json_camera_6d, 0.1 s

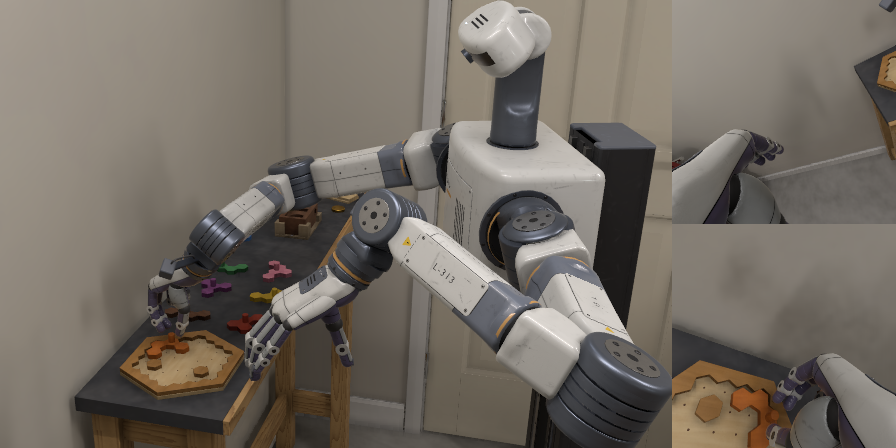R -296 184 1562, -1 93 37, -83 -22 51, 22, tips 15 28 125, 24 65 126, 6 65 126, -10 41 65, -22 40 59. L -44 175 1115, -2 93 38, 99 -3 11, 96, tips 15 12 123, 21 -106 124, 4 -106 125, -13 -107 122, -28 -104 102. Base. Camera 1672, 2 -93 -38
{"right": {"position": [-0.296, 0.184, 1.562], "rotation": [-0.555, 0.301, -0.776, -0.832, -0.217, 0.511], "gripper": 0.022, "thumb": [0.015, 0.028, 0.125], "index": [0.024, 0.065, 0.126], "middle": [0.006, 0.065, 0.126], "ring": [-0.010, 0.041, 0.065], "little": [-0.022, 0.040, 0.059]}, "left": {"position": [-0.044, 0.175, 1.115], "rotation": [-0.110, -0.376, 0.920, 0.994, -0.025, 0.109], "gripper": 0.096, "thumb": [0.015, 0.012, 0.123], "index": [0.021, -0.106, 0.124], "middle": [0.004, -0.106, 0.125], "ring": [-0.013, -0.107, 0.122], "little": [-0.028, -0.104, 0.102]}, "base": [0.000, 0.000, 0.000]}

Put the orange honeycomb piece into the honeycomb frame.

{"right": {"position": [-0.297, 0.184, 1.562], "rotation": [-0.555, 0.300, -0.776, -0.832, -0.221, 0.509], "gripper": 0.021, "thumb": [0.015, 0.029, 0.125], "index": [0.024, 0.064, 0.126], "middle": [0.006, 0.064, 0.126], "ring": [-0.010, 0.040, 0.066], "little": [-0.021, 0.039, 0.060]}, "left": {"position": [-0.044, 0.175, 1.115], "rotation": [-0.110, -0.376, 0.920, 0.994, -0.025, 0.109], "gripper": 0.096, "thumb": [0.015, 0.012, 0.123], "index": [0.021, -0.106, 0.124], "middle": [0.004, -0.106, 0.125], "ring": [-0.013, -0.107, 0.122], "little": [-0.028, -0.104, 0.102]}, "base": [0.000, 0.000, 0.000]}
